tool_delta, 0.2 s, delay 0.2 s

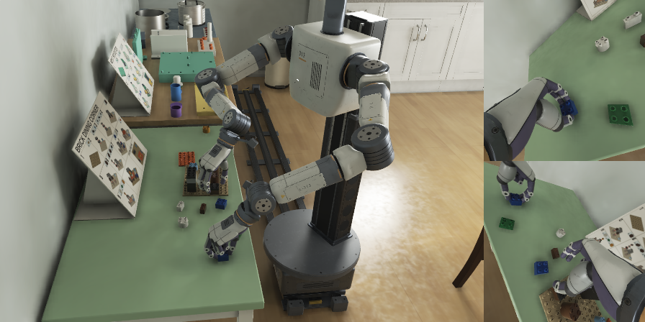R -69 845 1184, 0 100 0, -75 0 -66, 53, tips 15 13 124, 24 81 126, 6 81 125, -10 40 66, -21 39 60. L -35 896 922, 0 100 0, 98 0 17, 26, tips 16 -25 124, 24 -66 125, 6 -66 126, -10 -43 56, -22 -42 50. Base. Camera 918, 1 53 85, 100 -3 0

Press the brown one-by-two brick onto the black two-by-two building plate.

R505524504500500463501t500500500i500500500m500500500r500500500l500500500 L500500500500500500485t503476493i498513496m499512496r500501500l500500500 B500500500
